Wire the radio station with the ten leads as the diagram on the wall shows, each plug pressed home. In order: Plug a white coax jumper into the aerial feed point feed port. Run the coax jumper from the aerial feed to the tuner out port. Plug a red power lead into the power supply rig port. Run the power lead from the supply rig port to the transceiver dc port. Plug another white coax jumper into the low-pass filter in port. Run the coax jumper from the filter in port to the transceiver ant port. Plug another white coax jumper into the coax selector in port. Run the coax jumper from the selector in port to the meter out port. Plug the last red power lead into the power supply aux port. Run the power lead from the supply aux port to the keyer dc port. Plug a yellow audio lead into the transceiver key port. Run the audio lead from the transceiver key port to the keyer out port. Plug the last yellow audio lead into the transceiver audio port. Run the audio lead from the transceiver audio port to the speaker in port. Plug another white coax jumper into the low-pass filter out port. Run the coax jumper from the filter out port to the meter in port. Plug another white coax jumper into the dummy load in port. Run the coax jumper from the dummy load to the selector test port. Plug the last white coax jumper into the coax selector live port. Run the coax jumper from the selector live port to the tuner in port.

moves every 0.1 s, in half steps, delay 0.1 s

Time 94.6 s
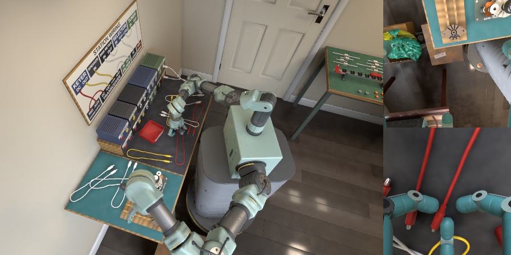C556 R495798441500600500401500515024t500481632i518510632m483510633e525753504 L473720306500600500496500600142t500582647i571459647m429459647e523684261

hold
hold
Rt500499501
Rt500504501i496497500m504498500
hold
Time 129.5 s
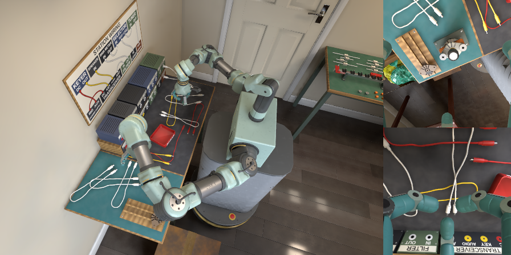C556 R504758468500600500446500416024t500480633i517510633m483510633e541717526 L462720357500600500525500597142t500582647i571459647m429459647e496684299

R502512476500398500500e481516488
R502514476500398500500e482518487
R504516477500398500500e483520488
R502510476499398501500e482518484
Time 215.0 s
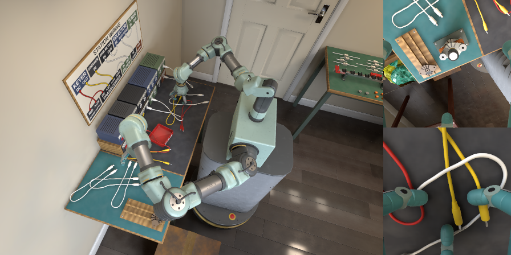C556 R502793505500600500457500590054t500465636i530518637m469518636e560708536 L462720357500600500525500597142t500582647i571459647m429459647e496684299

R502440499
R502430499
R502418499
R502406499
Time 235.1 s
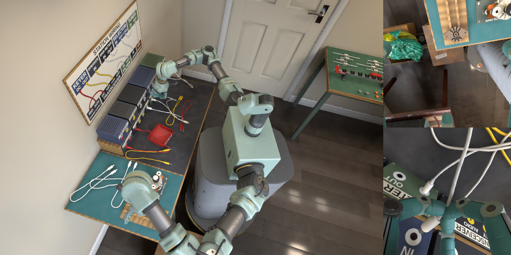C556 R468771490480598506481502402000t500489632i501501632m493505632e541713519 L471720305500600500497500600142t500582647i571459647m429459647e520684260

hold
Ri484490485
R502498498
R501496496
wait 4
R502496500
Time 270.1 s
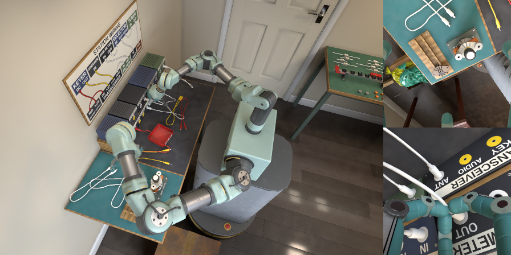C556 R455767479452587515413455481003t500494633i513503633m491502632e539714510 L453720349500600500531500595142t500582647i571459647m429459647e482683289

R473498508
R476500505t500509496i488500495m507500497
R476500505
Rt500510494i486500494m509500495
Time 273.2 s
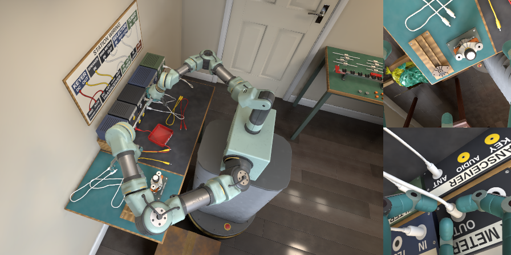C556 R456765478453587515412456481028t500479633i518511633m480513633e540713511 L453720349500600500531500595142t500582647i571459647m429459647e483683289

R556464482495494476500m499502501
R570466475497484466500m502498500
R574480470505464464500m503497499
R574496468512440465500m503497499
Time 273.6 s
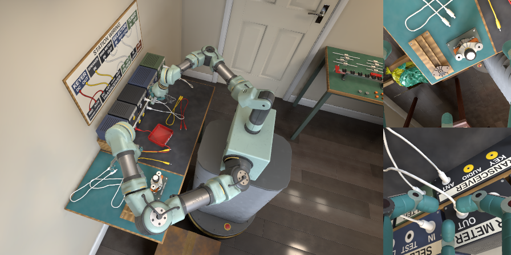C556 R466761474466593511408470474026t500480632i517510632m481512633e542706511 L453720349500600500531500595142t500582647i571459647m429459647e483683289

R569510468517422471500
R565516468517412476500
R565520468516408479500
R565520468516406479500
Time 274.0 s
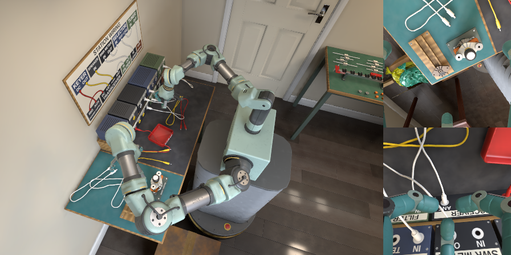C556 R478763469477597507429488431024t500480632i517510632m483510632e543706512 L453720349500600500531500595142t500582647i571459647m429459647e483683289

R566518466514404480500
R566518466513404480500
R566520466511404481500
R565520468509404482500
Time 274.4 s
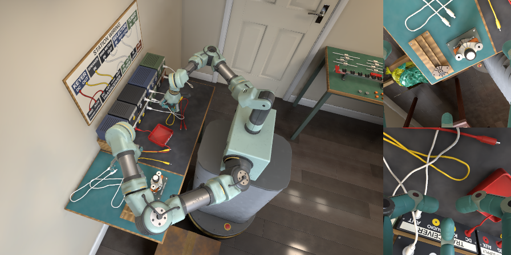C556 R489767463485599504477500403024t500480632i517510632m483510632e544709513 L453720349500600500531500595142t500582647i571459647m429459647e483683289

R565520468506404481500
R565518468503404483500
R565518468501404484500e498536501
R562518467499408485500
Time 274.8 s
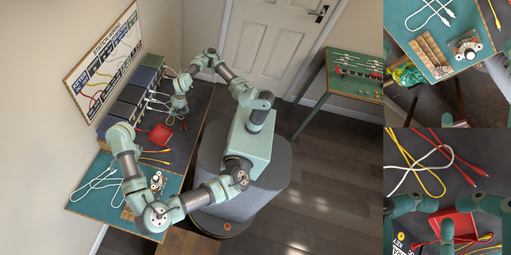C556 R500771457494600501534503406024t500480632i517510632m483510632e545713514 L453720349500600500531500595142t500582647i571459647m429459647e483683289

R551516473498424487500
R537510480498442492500
R522504489500466496500
hold
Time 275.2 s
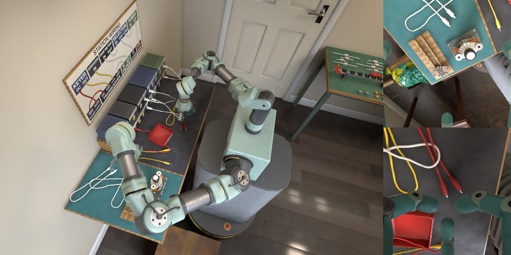C556 R507773453500600499568499426024t500480632i517510632m483510632e544717513 L453720349500600500531500595142t500582647i571459647m429459647e483683289

hold
hold
R502510499
R504524498
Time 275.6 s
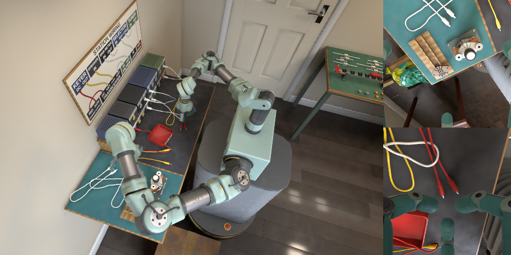C556 R507774453500600499568499427024t500480632i517510632m483510632e544718513 L453720349500600500531500595142t500582647i571459647m429459647e483683289

R504550498
R504570498
R504584498501498502500
R504582498
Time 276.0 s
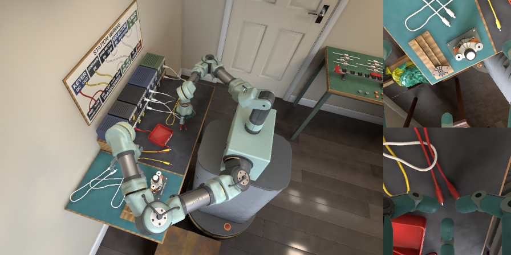C556 R507784453500600499568499427024t500480632i517510632m483510632e544726513 L453720349500600500531500595142t500582647i571459647m429459647e483683289

R504568498
R502552499
R502538499
R502530499
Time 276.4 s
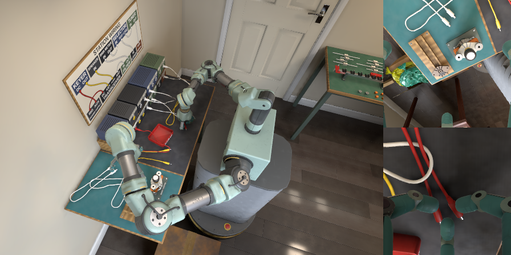C556 R508795453500600500569500427024t500480632i517510632m483510632e545734512 L453720349500600500531500595142t500582647i571459647m429459647e483683289

R502520499
R502514499
hold
hold
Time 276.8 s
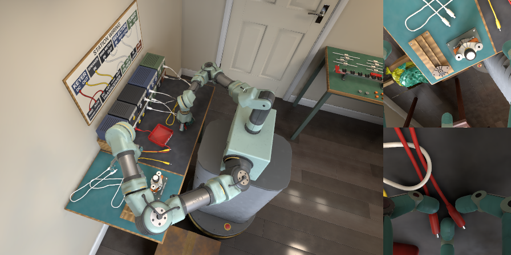C556 R507798453499600500569501427024t500481631i517510632m483510632e546736512 L453720349500600500531500595142t500582647i571459647m429459647e483683289

Rt500499502
hold
Rt500499503
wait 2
Rt500498503
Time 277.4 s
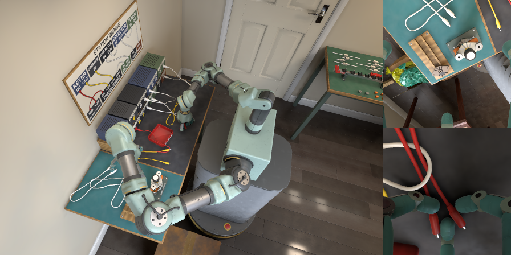C556 R507798453499600500569501427023t500481632i517510632m483510632e546736512 L453720349500600500531500595142t500582647i571459647m429459647e483683289

R504504498
Rt500498503
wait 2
Rt500497504
Rt500503502i496498500m504497500
Rt500503501
Rt500504500i496498500m504497500
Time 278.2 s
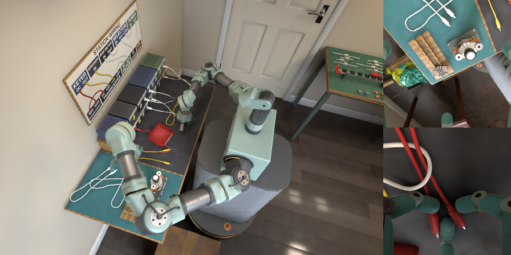C556 R507798453499600500569501427020t500482632i516509632m484509633e546736512 L453720349500600500531500595142t500582647i571459647m429459647e483683289

Rt500498500i496498500m504497500
Ri496498500m504498500
Ri501500500m504498500
Rt500498502i501501500m505498500
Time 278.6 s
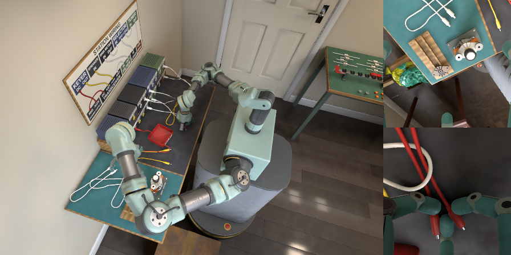C556 R507798453499600500569501427014t500482631i512507633m488506633e546736512 L453720349500600500531500595142t500582647i571459647m429459647e483683289

Rm505498500
Ri499500499m501500499
Rt500502501i495498498m503499497
Rt500504499i492496496m506498495
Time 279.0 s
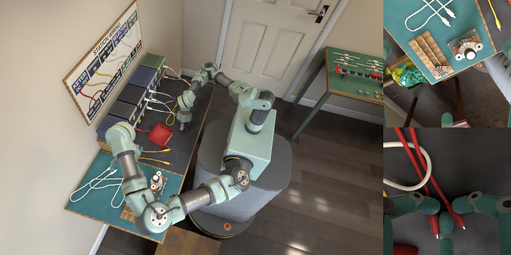C556 R507798453499600500569501427013t500482631i514507633m490505633e546736512 L453720349500600500531500595142t500582647i571459647m429459647e483683289

Rt500505499i491496495m508497495
R504500498
R504492498m508497496
R504482498t500502500i492498496
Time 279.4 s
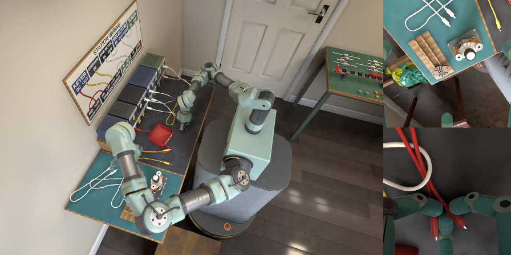C556 R507798453499600500569500427008t500486630i512505632m491503631e546736512 L453720349500600500531500595142t500582647i571459647m429459647e483683289

R504470498m507499497
R502460499i491498496m508499496
R502454499t500499501i494499497m506500497e495476503
R502458499t500500501i493499497
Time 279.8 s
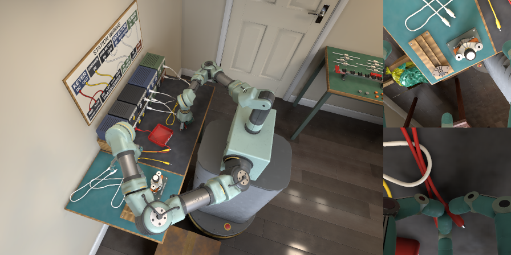C556 R508794453500600500569500427007t500487630i512504632m491502632e545732512 L453720349500600500531500595142t500582647i571459647m429459647e483683289

hold
Rt500499501i495500498m505501498
hold
hold
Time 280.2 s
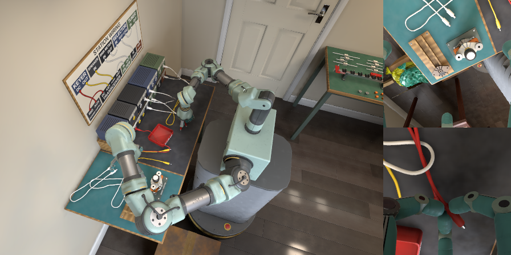C556 R508789453500600500569500427008t500487631i512504633m491502632e545730512 L453720349500600500531500595142t500582647i571459647m429459647e483683289

Ri494500497m505500497
Rt500501500i493499497m506499497
Rt500501499i493499496m507499496
Rt500502499i492498496
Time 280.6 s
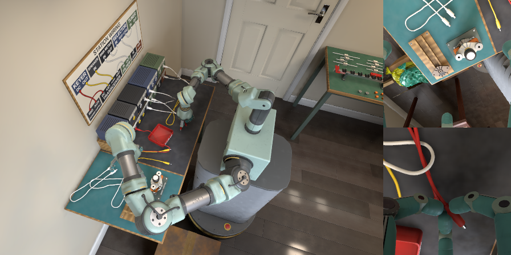C556 R508789453500600500569500427008t500486631i512504633m491502632e545730512 L453720349500600500531500595142t500582647i571459647m429459647e483683289

Rt500502499i491498495m508498495
Rt500501499
R503492501t500499500i493499497m507499497
R503482501
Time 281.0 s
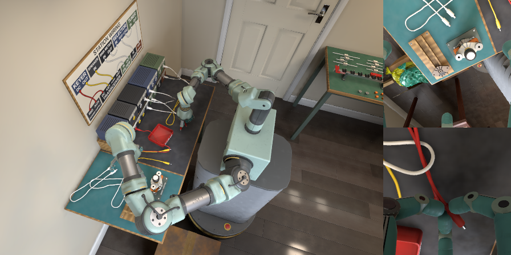C556 R508789453500600500569500427007t500487631i512504633m491502632e545730512 L453720349500600500531500595142t500582647i571459647m429459647e483683289

R502466499502502499500
R501448497502506499500i494499496m506500496
R499430494501516502500t500501500i493499496
R501434493502520504500t500501499i492498495m508499495
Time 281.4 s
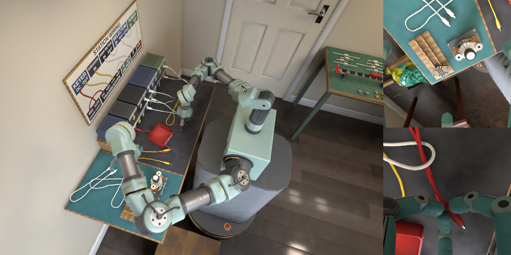C556 R508784453500600500567500426007t500486631i512504633m491502633e543724512 L453720349500600500531500595142t500582647i571459647m429459647e483683289

R502456495502516504500t500502499i491498495m508498495
Rt500501499i492498495m508499495
Rt500500501i493499496m506500496
Rt500500501
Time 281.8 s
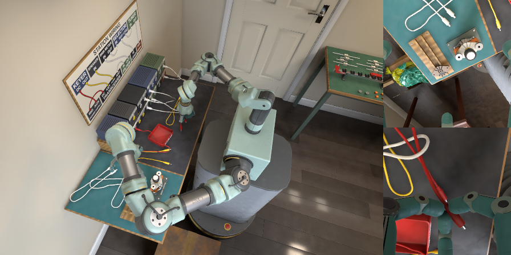C556 R507777452498600501561502421007t500487631i512504633m491502632e542719512 L453720349500600500531500595142t500582647i571459647m429459647e483683289

Rt500500499
Rt500499500i495500498m505500498
hold
R504500498
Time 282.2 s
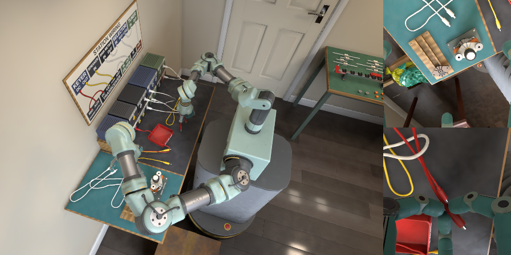C556 R507777452498600501561502421007t500487631i512504633m491502632e542719512 L453720349500600500531500595142t500582647i571459647m429459647e483683289

R504508494i494500497m506500497
R506516490498500501500t500501500i493499496m507499496
R506514490t500501499i493498495m508499495
Rt500502499i492498495m508498495
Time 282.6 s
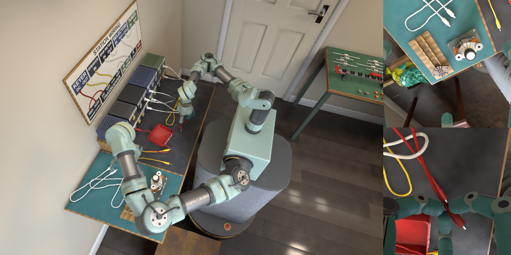C556 R508779451498600501561502421007t500487631i512504633m491502633e542721512 L453720349500600500531500595142t500582647i571459647m429459647e483683289

Rt500502499i491498495m509498495
R502498499t500500501i493499496m507499496
Rt500499500
Rt500500499i496499498m504500498
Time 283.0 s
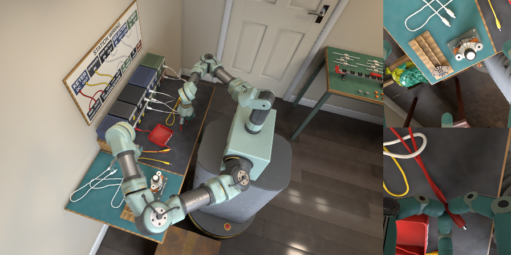C556 R508779450498600500561502421007t500487631i512504633m491502632e542721512 L453720349500600500531500595142t500582647i571459647m429459647e483683289

Rt500500499i499500500m501500500
Rt500499500i501501500m499501500
Rt500497501i502502500m498501500
Rt500496500i503502499m497502499
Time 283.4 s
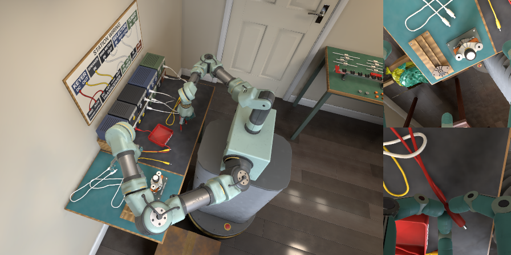C556 R508779450498600500561502421009t500486630i513504633m490502633e542721512 L453720349500600500531500595142t500582647i571459647m429459647e483683289

Rt500494501i505504500m493505500
Rt500497501i504504500m493506500
Rt500498501m495505500
Rt500499501i500502500m498503500
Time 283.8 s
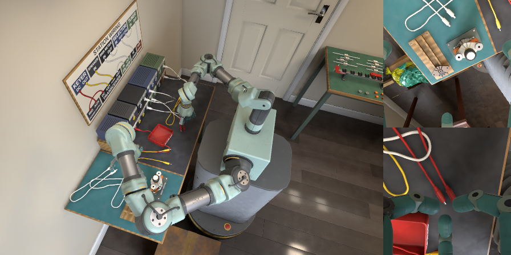C556 R508779450498600500561502421021t500481632i517508633m484507632e542721512 L453720349500600500531500595142t500582647i571459647m429459647e483683289

Rm499502500
hold
Rm500501500
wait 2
R503496501
R503492501
R503482501
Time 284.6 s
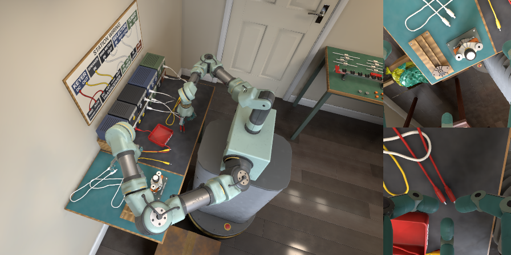C556 R508779450498600500561502421024t500480632i517510633m483510632e542721512 L453720349500600500531500595142t500582647i571459647m429459647e483683289

R502466499
R502448499
R502430499
R502416499
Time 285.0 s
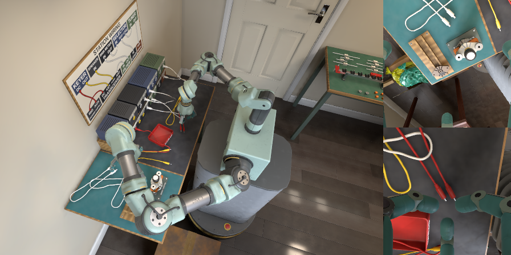C556 R508773450498600501561502421024t500480632i517510633m483510632e542715512 L453720349500600500531500595142t500582647i571459647m429459647e483683289

R502408499
R502412499
R502428499
R503450501
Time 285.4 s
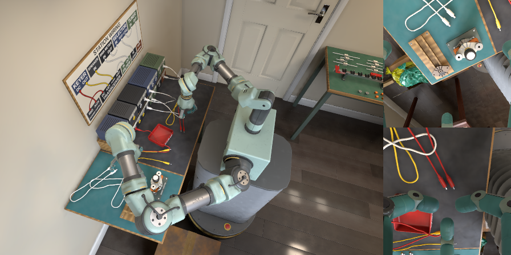C556 R508759450498600500561502421024t500480632i517510633m483510632e543703511 L453720349500600500531500595142t500582647i571459647m429459647e483683289

hold
R503488501
R502496499
hold
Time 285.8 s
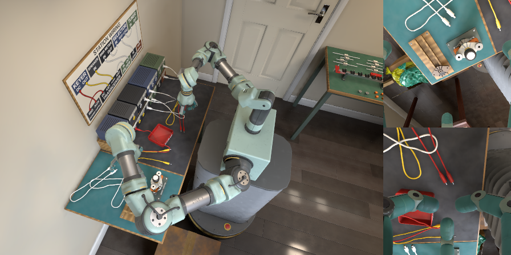C556 R508754450498600500561502421024t500480632i517510633m483510632e543700511 L453720349500600500531500595142t500582647i571459647m429459647e483683289

hold
hold
R496516500500498500500
R487536502500494500500
R475568503499488498500
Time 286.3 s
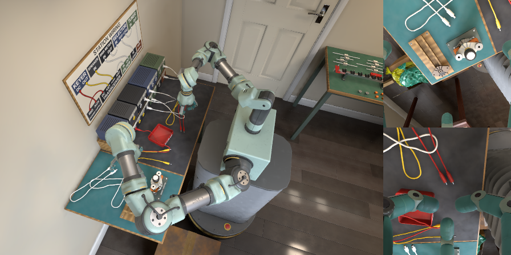C556 R507756450498600500561502421024t500480632i517510633m483510632e542702511 L453720349500600500531500595142t500582647i571459647m429459647e483683289

R468590502498484496500e477590494
R468588502501484497500e476586492
R476570501499488498500e484570490
R487540500e494540496
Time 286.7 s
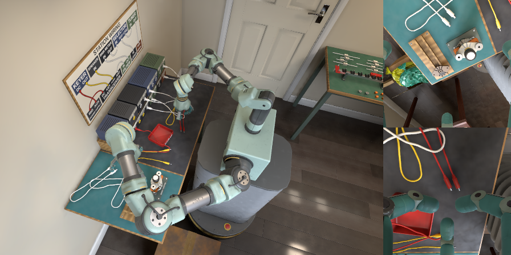C556 R502771451500600500568500427024t500480632i517510633m483510632e539716510 L452721349500600500531500595142t500582647i571459647m429459647e483683289

Re496520495
hold
hold
hold
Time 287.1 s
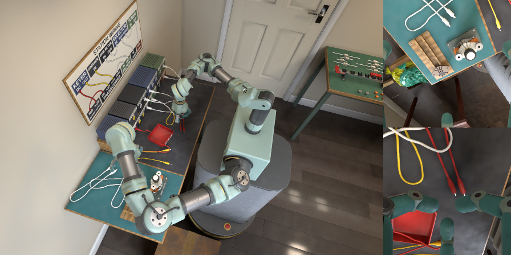C556 R501774451500600500569500428024t500480632i517510633m483510632e539718510 L453720349500600500531500595142t500582647i571459647m429459647e483683289

hold
R504506496501482502500
R508514489501462502500
R510528479500436500500
R510536475500418500500
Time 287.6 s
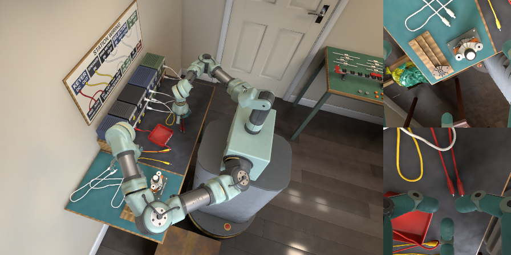C556 R501776449500600500581500441024t500480632i517510633m483510632e538721509 L453720349500600500531500595142t500582647i571459647m429459647e483683289

R511542472500408500500
R513544471500404500500e490574480
R514544471501404502500
R514544469501402502500
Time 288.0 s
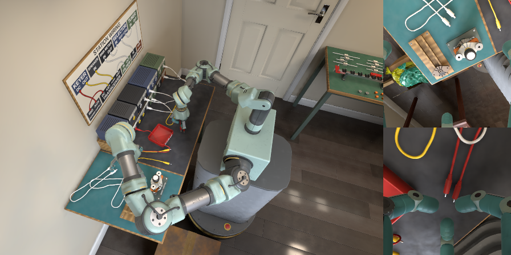C556 R503785444500600500600500500024t500480632i517510633m483510632e536732506 L453720349500600500531500595142t500582647i571459647m429459647e483683289

R512544470501404502500
R513542471500406500500
R509540478498424501500
R510536484498446501500
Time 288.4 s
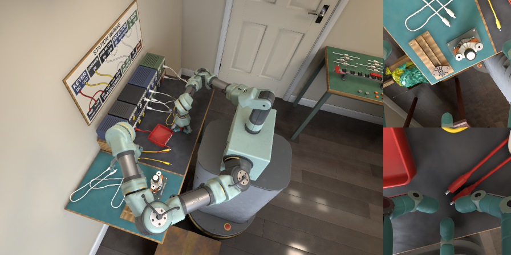C556 R505791439500600500589500546024t500480632i517510633m483510632e535743502 L453720349500600500531500595142t500582647i571459647m429459647e483683289

R507530492500472500500
R510522497500488500500
R513514500
R521508501
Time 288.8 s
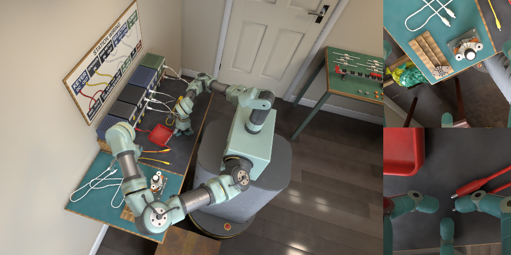C556 R506796438500600500582500557024t500480632i517510633m483510632e536748501 L453720349500600500531500595142t500582647i571459647m429459647e483683289

R528502502e514512506
R532496502
R529482504
R520466504500502500500
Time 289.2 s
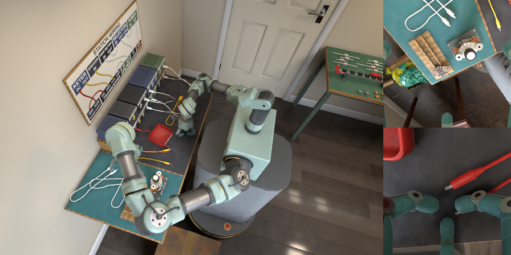C556 R511795439500600500582501557024t500480632i517510633m483510632e538748502 L453720349500600500531500595142t500582647i571459647m429459647e483683289

R504444512500514500500
R489426523500530500500
R473414540500550500500
R462412554500566500500
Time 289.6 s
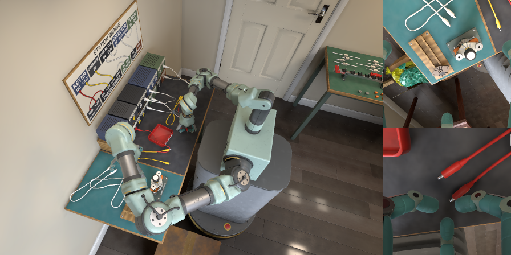C556 R509785442499600500590501544024t500480632i517510633m483510632e537737506 L453720349500600500531500595142t500582647i571459647m429459647e483683289

R461420553500566500500
R468436545500556500500
R482460527500534500500
R491480513500516500500
